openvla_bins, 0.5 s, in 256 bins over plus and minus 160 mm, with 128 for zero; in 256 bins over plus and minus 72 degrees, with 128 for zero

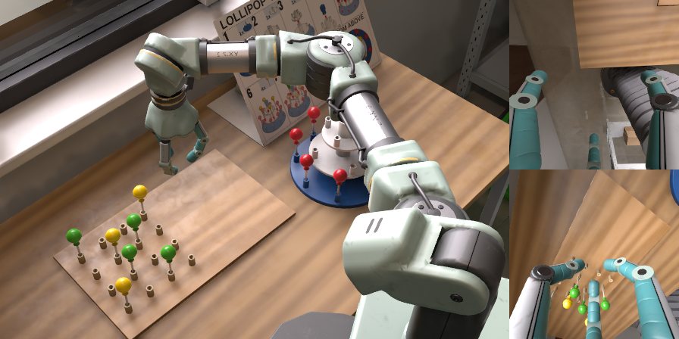R -146 -21 1323, 1 67 74, 70 52 -48, 34, tips 0 -25 146, 21 13 146, -22 13 146. L -256 332 758, 1 67 74, 31 -71 64, 142, tips 0 82 147, 71 -41 147, -71 -41 147. Base. Camera 1887, 0 -67 -74

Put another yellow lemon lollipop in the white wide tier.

82 154 133 128 128 128 61 128 128 128 128 128 128 128 128 128 128 129 128 128 128 128 255 128 128 128 128 128 128 128 128 128 128 128 128
